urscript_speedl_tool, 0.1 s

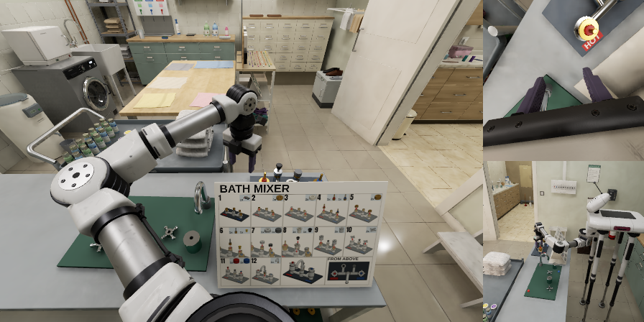R 2 422 461, 1 100 1, 83 0 -56, 62. Base. Camera 1462, 0 66 75, 100 0 0

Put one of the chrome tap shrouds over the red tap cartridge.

speedl(in_tool([-0.233, -0.129, -0.034, 0.00, 0.00, 0.00]), a=5)
rq_move(111)
set_base([0.000, 0.000, 0.00])
